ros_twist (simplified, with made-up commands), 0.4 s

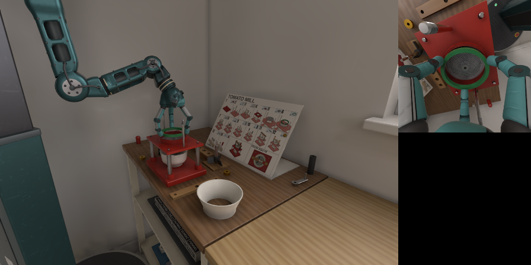R 321 -235 176, 0 0 -100, -18 98 0, 93, tips 0 -55 153, 49 28 152, -47 27 152. Base. Camera -311 -681 420, 84 44 -32, 46 -89 -1

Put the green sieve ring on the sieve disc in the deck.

twist: {linear: {x: -0.001, y: 0.002, z: -0.008}, angular: {x: 0.00, y: 0.00, z: 0.00}}
gripper: {position: 0.078}
thumb: {thumb_x: 0.000, thumb_y: 0.000, thumb_z: 0.000}
index: {index_x: 0.000, index_y: 0.000, index_z: 0.000}
middle: {middle_x: 0.000, middle_y: 0.000, middle_z: 0.000}
cmd_vel: {linear: {x: 0.000, y: 0.000}, angular: {z: 0.000}}
